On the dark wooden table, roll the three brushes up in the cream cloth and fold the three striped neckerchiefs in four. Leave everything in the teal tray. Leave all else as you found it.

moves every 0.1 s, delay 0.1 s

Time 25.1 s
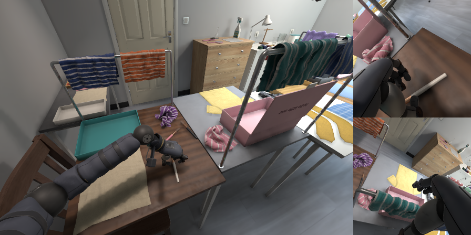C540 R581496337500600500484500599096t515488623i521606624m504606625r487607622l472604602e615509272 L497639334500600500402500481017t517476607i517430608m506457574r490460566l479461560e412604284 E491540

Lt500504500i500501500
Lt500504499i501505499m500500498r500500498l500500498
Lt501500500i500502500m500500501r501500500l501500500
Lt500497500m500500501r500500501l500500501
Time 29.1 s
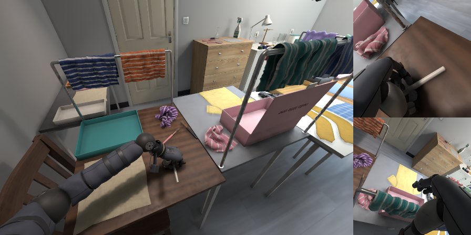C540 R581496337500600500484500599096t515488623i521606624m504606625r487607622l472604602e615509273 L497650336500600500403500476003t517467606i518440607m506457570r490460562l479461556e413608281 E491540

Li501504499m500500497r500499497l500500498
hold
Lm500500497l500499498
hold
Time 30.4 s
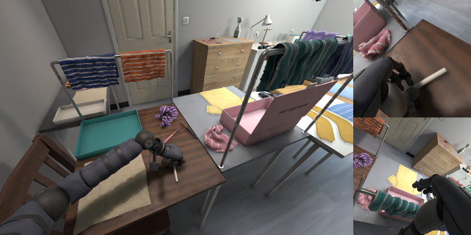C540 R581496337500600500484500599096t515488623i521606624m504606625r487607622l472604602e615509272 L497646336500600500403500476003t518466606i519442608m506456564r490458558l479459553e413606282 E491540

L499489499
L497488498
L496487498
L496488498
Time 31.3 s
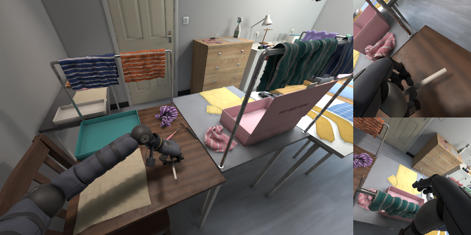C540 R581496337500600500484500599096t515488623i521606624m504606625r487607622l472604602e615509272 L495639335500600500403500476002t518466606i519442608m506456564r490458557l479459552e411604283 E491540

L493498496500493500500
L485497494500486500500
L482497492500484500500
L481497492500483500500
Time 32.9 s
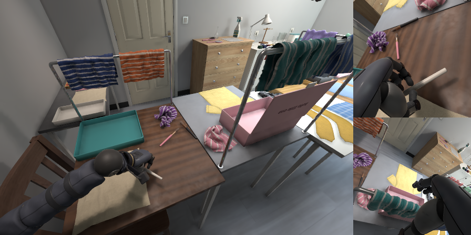C540 R581497337500600500484500599096t515488623i521606624m504606625r487607622l472604602e613509272 L467634323500600500457500410002t518466606i519442608m506456564r490458557l479459552e390608260 E491540

R494498499 L477507488500484500500e491501484
R497499500 L498500500500500500500
R498500501
hold
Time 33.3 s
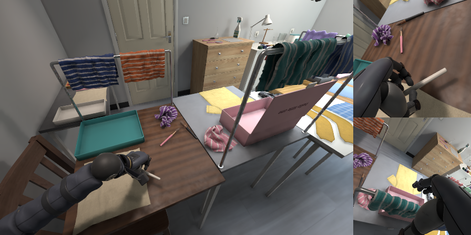C540 R581497337500600500484500599096t515488623i521606624m504606625r487607622l472604602e614509272 L465635322500600500461500408002t518466606i519442608m506456564r490458557l479459552e389609259 E491540

R496498499 L498500500
hold
L500500501
L502500502500503499500
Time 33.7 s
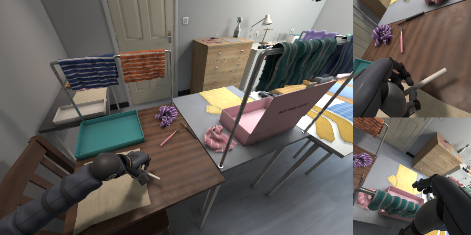C540 R581497337500600500484500599096t515488623i521606624m504606625r487607622l472604602e614509272 L465635322500600500462500408002t518466606i519442608m506456564r490458557l479459552e389609259 E491540

L504500503500506499500
L504500504500506500500
L505499504500506500500
L506500504500507499500
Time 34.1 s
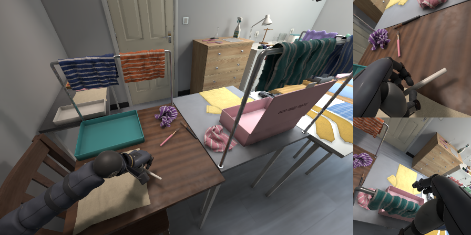C540 R581497337500600500484500599096t515488623i521606624m504606625r487607622l472604602e613509273 L468635323500600500455500410002t518466606i519442608m506456564r490458557l479459552e390609260 E491540

L505500505500507499500
L507499504500506500500
L508499504500506500500
L508499503500506500500
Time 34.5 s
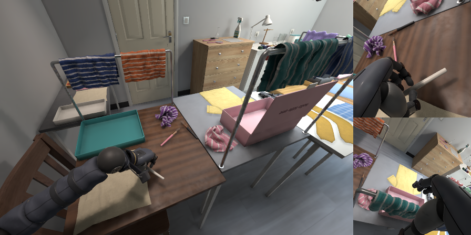C540 R581496337500600500484500599096t515488623i521606624m504606625r487607622l472604602e615509272 L472634325500600500447500415002t518466606i519442608m506456564r490458557l479459552e393608263 E491540

L508499503500506500500
L509498504500507500500
L511497505500509499500
L512496506500509499500
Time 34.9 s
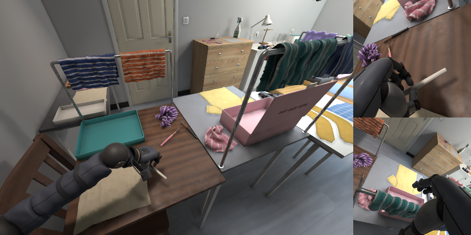C540 R581496337500600500484500599096t515488623i521606624m504606625r487607622l472604602e615509272 L475634327500600500439500421002t518466606i519442608m506456564r490458557l479459552e394608266 E491540

L512496506500509500500
L512496505500509500500
L510497505500508500500
L506498503500505500500
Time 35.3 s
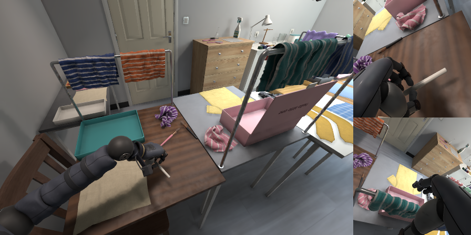C540 R581496337500600500484500599096t515488623i521606624m504606625r487607622l472604602e615509272 L480632329501600500429500430002t518466606i519442608m506456564r490458557l479459552e397606271 E491540

hold
hold
hold
L500500500e493490504
Le487476509
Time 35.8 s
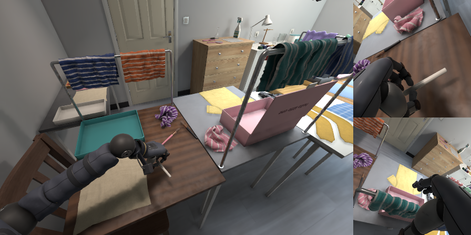C540 R581496337500600500484500599096t515488623i521606624m504606625r487607622l472604602e615509272 L481632330501600500427500432002t518466606i519442608m506456564r490458557l479459552e398606272 E491540

Le484469511
Le486467512
Le488467512
Le490466511
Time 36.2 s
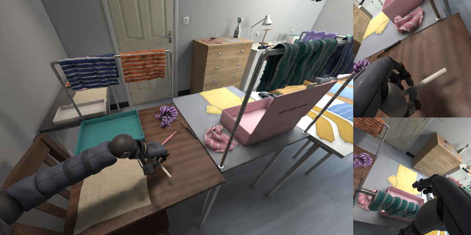C540 R581496337500600500484500599096t515488623i521606624m504606625r487607622l472604602e615509272 L481632330500600500427500432002t518466606i519442608m506456564r490458557l479459552e393594277 E491540

Le493466511
Le495465511
Le497467510
Le500468510
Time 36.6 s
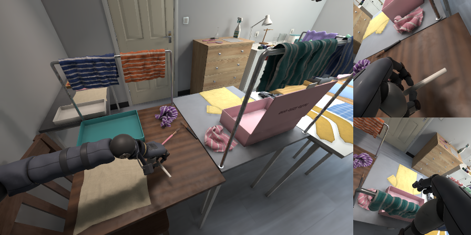C540 R581497337500600500484500599096t515488623i521606624m504606625r487607622l472604602e615509272 L481632330500600500427500432002t518466606i519442608m506456564r490458557l479459552e389579282 E491540

Le499477506
hold
hold
hold
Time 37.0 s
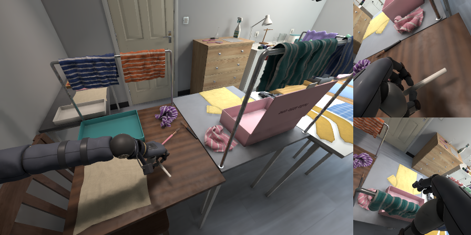C540 R581496337500600500484500599096t515488623i521606624m504606625r487607622l472604602e615509272 L481632330501600500427500432002t518466606i519442608m506456564r490458557l479459552e389570284 E491540

L491503496500493500500
L483505491500487500500
L480505489500484500500
L480504489500484500500
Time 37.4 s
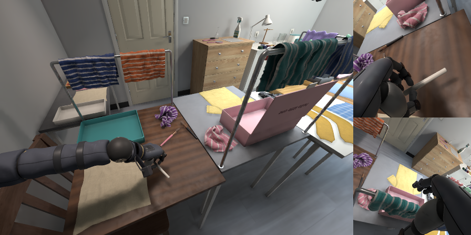C540 R581497337500600500484500599096t515488623i521606624m504606625r487607622l472604602e615509272 L478633328501600500433500425002t518466606i519442608m506456564r490458557l479459552e386572281 E491540

L480505490500484500500
L480506490500484500500
L480505490500484501500e491505487
L480505489500484501500e492504488
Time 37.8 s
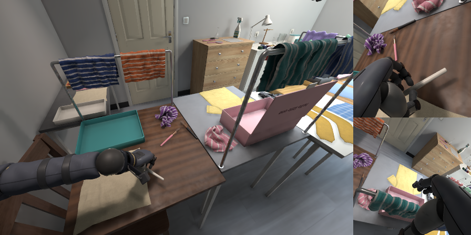C540 R581496337500600500484500599096t515488623i521606624m504606625r487607622l472604602e615509272 L469635323501600500453500412002t518466606i519442608m506456564r490458557l479459552e381576274 E491540

L480505489500484500500e492505487
L481506489500484500500e492506487
L481505490500484500500
L480505490500484501500
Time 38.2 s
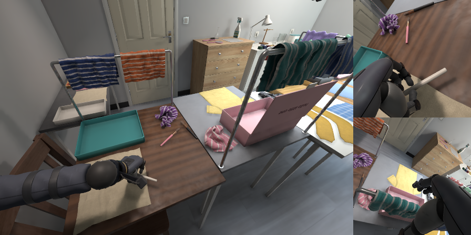C540 R581496337500600500484500599096t515488623i521606624m504606625r487607622l472604602e615509272 L461638319501600500476500403002t518466606i519442608m506456564r490458557l479459552e378578269 E491540

L480505490500484501500
L480505490500484500500
L480506489500484500500
L480506489499484500500
